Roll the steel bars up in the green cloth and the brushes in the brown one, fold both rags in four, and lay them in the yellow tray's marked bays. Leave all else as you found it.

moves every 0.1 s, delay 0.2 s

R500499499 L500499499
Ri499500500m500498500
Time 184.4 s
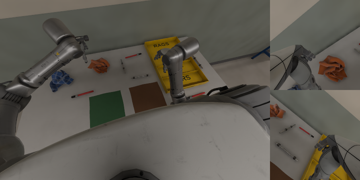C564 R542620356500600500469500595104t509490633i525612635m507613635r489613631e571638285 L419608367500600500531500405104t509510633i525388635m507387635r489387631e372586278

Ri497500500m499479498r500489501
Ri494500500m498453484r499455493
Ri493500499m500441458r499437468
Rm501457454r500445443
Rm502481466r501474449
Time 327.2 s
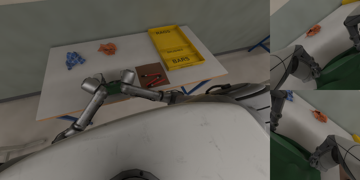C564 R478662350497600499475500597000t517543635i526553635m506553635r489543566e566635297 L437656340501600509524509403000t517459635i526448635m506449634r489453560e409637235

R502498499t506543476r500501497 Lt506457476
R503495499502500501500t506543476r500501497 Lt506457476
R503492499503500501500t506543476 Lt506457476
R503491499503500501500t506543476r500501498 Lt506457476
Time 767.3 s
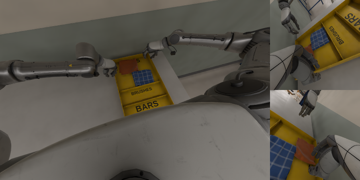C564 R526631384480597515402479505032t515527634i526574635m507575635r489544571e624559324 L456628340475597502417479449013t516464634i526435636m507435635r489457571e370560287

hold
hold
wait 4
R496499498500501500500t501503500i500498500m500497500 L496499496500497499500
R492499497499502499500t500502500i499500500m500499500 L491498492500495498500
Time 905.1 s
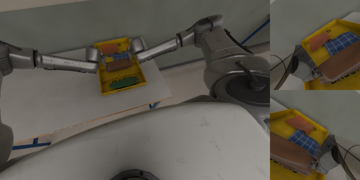C565 R489645392493600498476500597000t517539634i518554635m507549568r489546560e581564350 L438645377506600503534500406000t517459635i518446635m507452568r489453560e383552300

R502506492t506543477 L502506492t507455475
R502506492t506543477 L502506492t507455475
R502506492t506543477 L502506492t507455475
R502506492t506543477 L502506492t507455475
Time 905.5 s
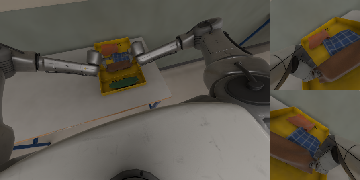C565 R490648389493600498476500597000t517539634i518554635m507549568r489546560e582566349 L439648374506600503534500406000t517459635i518446635m507452568r489453560e383555300

R502506492t506543477 L502506492t507455475
R502506492t506543477 L502506492t507455475
R502506492t506543477 L502506492t507455475
R502506492t506543477 L502506492t507455475
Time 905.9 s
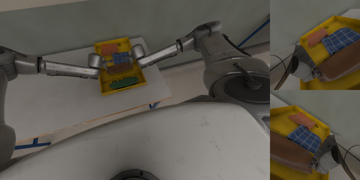C565 R491651387493600498476500597000t517539634i518554635m507549568r489546560e583569349 L440651372506600503534500406000t517459635i518446635m507452568r489453560e382558299

R502506492t506543477 L502506492t507455475
R502506492t506543477 L501506492t507455475e501504500
R501506493t506543477 L501506492t507455475e501504500
R501505494t506543477 L501505493t507455475e501504500
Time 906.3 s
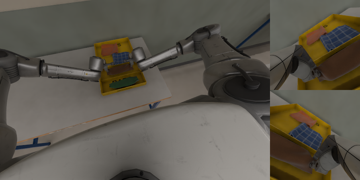C565 R491654384493600498476500597000t517539634i518554635m507549568r489546560e583571348 L441654369506600503534500406000t517459635i518445635m507452568r489453560e382560298

R501503495t506543477 L501504495t507455475
R501502496t506543477 L501502496t507455475
Rt506543477 Lt507455475
Rt506543477 Lt507455475
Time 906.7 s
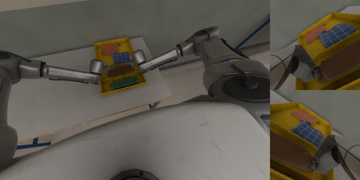C565 R492656382493600498476500597000t517539634i518554635m507549568r489546560e584573347 L441656367506600503534500406000t517459635i518445635m507452568r489453560e382561298

Rt506543477 Lt507455475
Rt506543477 Lt507455475
Rt506543477 Lt507455475
R500500498t506543477 L500500499t507455475
R500501498t506543477 L500501499t507455475
R500502499499500500500t506543477 L500503499499500499500t507455475
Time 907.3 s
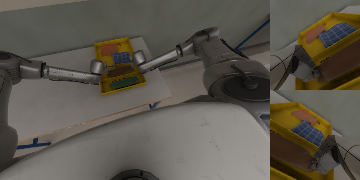C565 R492657382493600498476500597000t517539634i518554635m507549568r489546560e584573347 L441656366506600503534500406000t517459635i518445635m507452568r489453560e382561298

R500503500t506543477 L500503500t507455475
R500504500498500500500t506543477e494497503 L500504500498500500500t507455475
R500504499498500499500t506543477e494498503 L499504500498500500500t507455475
R500504500498500499500t506543477 L499504500498500499500t507455475
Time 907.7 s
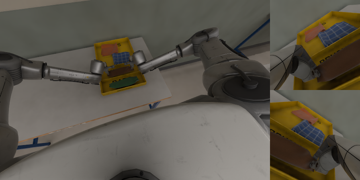C565 R492658382493600497476502597000t517539634i518554635m507549568r489546560e583573347 L442658367507600501534498406000t517459635i518445635m507452568r489453560e383562299

R499503500498500499500t506543477 L500504500498500499500t507455475
R499502500t506543477 L500502500t507455475
R500502500499500500500t506543477 L500501500t507455475
Rt506543477 Lt507455475
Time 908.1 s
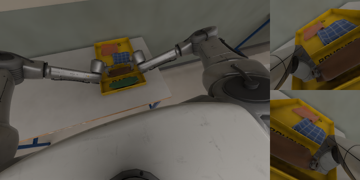C565 R492660382494600494476505597000t517539634i518554635m507549568r489546560e582572348 L441660367508600498534495406000t517459635i518445635m507452568r489453560e383562299

Rt506543477 L500500499t507455475
Rt506543477 Lt507455475
Rt506543477 Lt507455475
Rt506543477 Lt507455475
Rt506541478i509461474 Lt506457476i509541474r500501500
R500500500t503527488i505476487m500499504r500499503 Lt503472486i505525486m500501504r500502503
Rt500503497i500504498m500498508r500499507 L499499500t499498496i500497498m500501506r500503507
Rt498489500i497521501m500499507r500497510 Lt498513499i498481500m500502509r500500508
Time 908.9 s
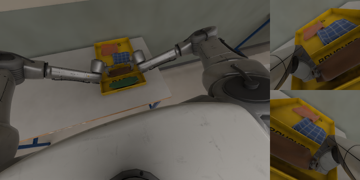C564 R492660382494600493476505597000t517539634i518554635m507549568r489546560e582572348 L441660367508600498534495406000t517459635i518445635m507452568r489453560e384562299

R500499499t498487501i498521500m500501505 L500498499t498515500i498480500m500501508r500501506
Rt498486502i498519501m500501504r500499505 Lt497515501i498481501m500502504r500501505
R500497499t499495501i500505500m500500502 L500498499t499506500i499494500m500500502
Rt500499500m500500502 L500498499t500501500m500499502
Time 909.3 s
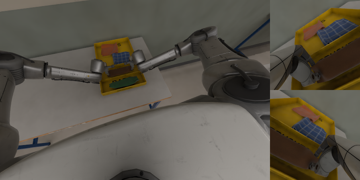C565 R492660382494600493476505597014t515530634i516572635m507548576r489543570e582572348 L441660367508600498534495406013t515470634i517428635m507454578r489455569e383562299

Ri500497500m500500502 Lt500499500i500502500
R500498499m500500502 L500498499
hold
Rm500499501 Li500501500
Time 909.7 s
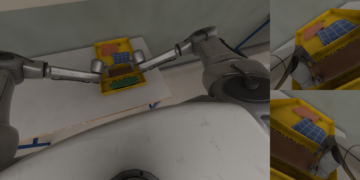C565 R492660382494600493476505597018t515527634i517574635m507548579r489544571e582572348 L441659367508600498534495406018t515473634i516425635m507453580r489457571e383562299

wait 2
R501498499 L499498499
R502496500 L497496498
R504493500 L495493497
R506491500 L494491497
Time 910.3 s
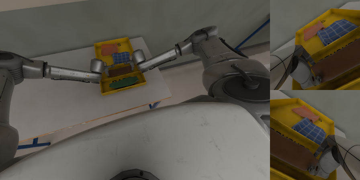C565 R492659382494600493476505597017t515527634i517574635m507547580r489544571e582572348 L441659367508600498534495406017t515473634i516426635m507453580r489457571e383561299

R507491501 L493491497
R508490501501500500500 L492490496
R509490501 L491490496501500500500e494490497
R508489501501500500500 L492489496e495492497
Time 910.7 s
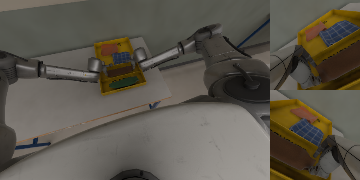C565 R495655383494600494476505597017t515527634i517574635m507547580r489544571e586569347 L438655366508600498534496406017t515473634i516426635m507453580r489457571e380559297

R508489500501500500500 L494489496501500500500e495492497
R507489499 L493489496501500501500
R507489499501500500500 L494489495
R506487500 L494488495501500500500
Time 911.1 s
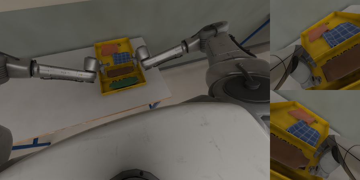C565 R498651384494600495476503597017t515527634i517574635m507547580r489544571e589566347 L435651365507600500534497406017t515473634i516426635m507453580r489457571e377555295

R506487499501500501500 L495488495501500500500
R506488499502500501500e504491500 L495488495
R506489499e504491500 L495489496501500500500
R505489499 L495489496
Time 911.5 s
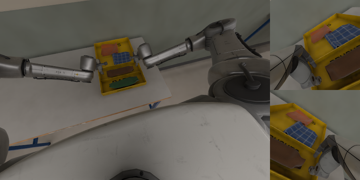C565 R501647384493600497476501597017t515527634i517574635m507547580r489544571e593563346 L433646363507600501534499406017t515473634i516426635m507453580r489457571e374552293

R504492499 L496492497501500501500
R503494499 L498494498
R502497499501500500500 L499497498
hold
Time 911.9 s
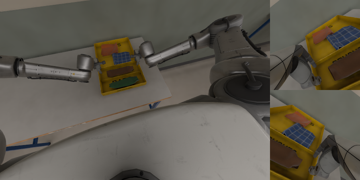C564 R503643384493600498476501597017t515527634i517574635m507547580r489544571e595560346 L431643363506600502534500406017t515473634i516426635m507453580r489457571e373550292

hold
hold
R501496498t500497500i500504500 L499497497t499504500i500496500
R504492497t499493500i500507500 L498493495t499508500i500492500
R507487495500499500500t499490500i500510500 L496487492500501500500t498511500i500489500
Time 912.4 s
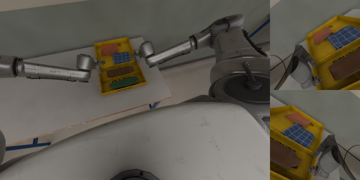C565 R503643384493600498476500597017t515527634i517574635m507547580r489544571e595560345 L431643362506600502534500406017t515473634i516426635m507453580r489457571e372549291

R509484493t498489500i499511500 L495483489t498511500i500489500e492487492
R511481492t498489500i499511500 L493481487t498511500i500489500e491484492
R512480492t498489500i500511500 L494481486500501500500t498511500i500489500e491483491
R513481492500499500500t498489499i500511500 L494481485t498511500i500489500
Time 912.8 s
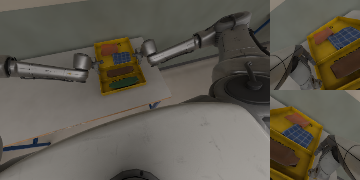C565 R506638382493600499475500597033t513516634i516585635m507547580r489544571e600556344 L429638359506600502533500406035t513485634i516413635m507453580r489457571e369544288

R513482490t498489499i500511500 L494481485t498511500i500489500
R514484488t498489500i500511500 L494484482t498511500i500489500
R515485487499499499500t498489500i500511500 L494486480500501500500t498511500i500489500
R516487486t498489499i500510499 L494487479t498510499i500491499
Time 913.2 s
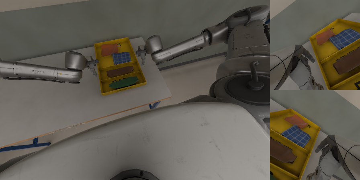C564 R512630379493600499475499597054t511503634i516600636m507547580r489544571e606550340 L427630353506600503533500405056t511499634i516399635m507453580r489457571e365539282

R516488484500499500500i501507499 L494488479
R516488484500499500500e515487489 L495488478499501500500e492490486
R516487485 L495488478e491488485
R516487485i500501500 L495487478e492488485
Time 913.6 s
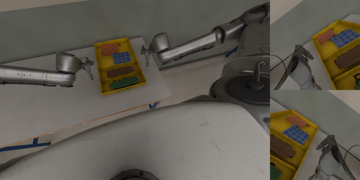C564 R518625373493600498473500596072t509491633i516611635m507547580r489544571e613545335 L424625345506600503532501405073t509510633i516388634m507453580r489457571e360535276

R515487485500499500500 L495488479500501500500e492491484
R515488485 L495488479e491491483
R516488485 L494488479
R515488485499499500500 L494488479
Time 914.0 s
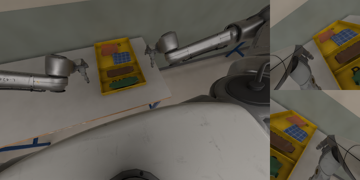C564 R525620367493600499472499596073t509490633i517612634m507547580r489544571e620539329 L422620336506600503530501405074t509510633i516388634m507453580r489457571e356531268

R513490486e510486487 L495490481499501500500
R508492489500499500500e499472496 L497492485e497490489
R506494493e490459502 L498494490e499490494
R505495497e490468503 L498497495e500493497
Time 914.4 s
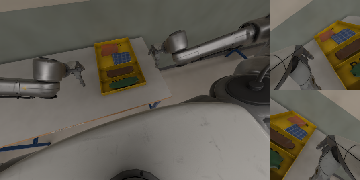C564 R531616362493600498471500596073t509490633i517612634m507547580r489544571e624532324 L420615329506600502529500404074t509510633i516388634m507453580r489457571e353528262

hold
hold
hold
hold
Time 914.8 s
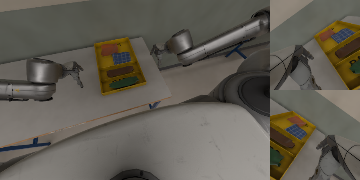C564 R532614361493600498471499596073t509490633i517612634m507547580r489544571e622524324 L420615327507600502529500404074t509510633i516388634m507453580r489457571e354526261

hold
L500499499
hold
hold
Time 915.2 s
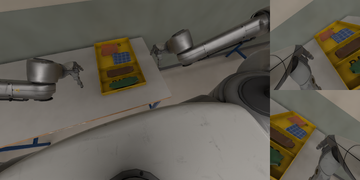C564 R532614361493600498471500596073t509490633i517612634m507547580r489544571e622524324 L419614327506600502529500404074t509510633i516388634m507453580r489457571e354526261

hold
hold
hold
hold
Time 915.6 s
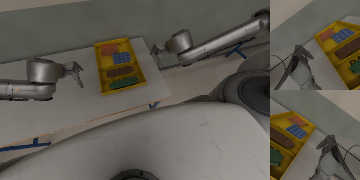C564 R532615361493600498471500596073t509490633i517612634m507547580r489544571e622524324 L420614327506600502529500404074t509510633i516388634m507453580r489457571e354526261

hold
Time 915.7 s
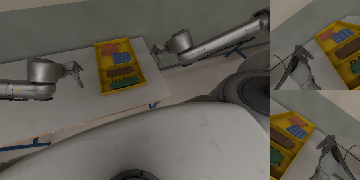C564 R532615361493600498471500596073t509490633i517612634m507547580r489544571e622524324 L420614327506600502529500404074t509510633i516388634m507453580r489457571e354526261

hold
hold
hold
hold
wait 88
done
